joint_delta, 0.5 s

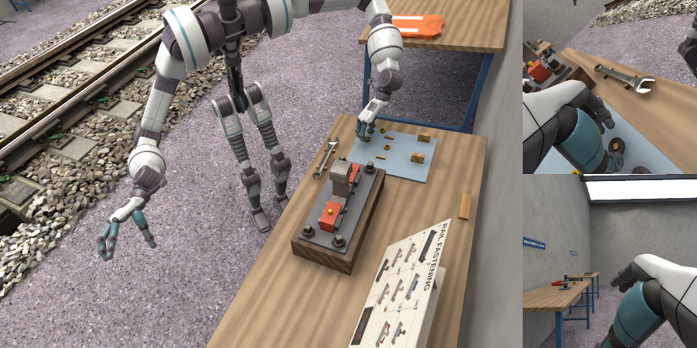R joints 3 35 22 115 -19 -47 90, 613 -670 274, 77 -22 -60, 21 -79 57, 119, tips 21 -14 152, 30 130 154, 6 130 155. L joints 17 82 -35 112 108 -41 -71, 428 405 61, 1 0 -100, -26 96 0, 42, tips 21 -26 153, 30 -89 155, 6 -89 154. Torso joints 521. Base. Camera 1362 -418 1112, -67 20 -71, 44 88 -17

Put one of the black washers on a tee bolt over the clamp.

R501501501501501499500500t500500500i500500500m500500500 L514478475479488505489499t500500500i500500500m500501500 T499
